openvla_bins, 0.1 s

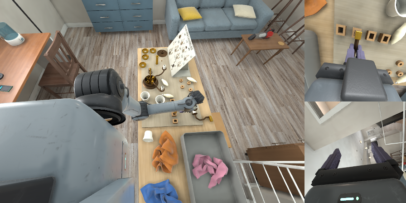R 452 483 29, 98 -11 -14, 16 20 97, 94. L 224 68 876, -23 44 87, -5 -89 45, 11. Base. Head 85 63. Camera 1722, 0 -45 -89

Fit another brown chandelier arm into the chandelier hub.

128 128 128 128 128 128 255 125 119 119 126 131 134 1 128 128 128 128 128
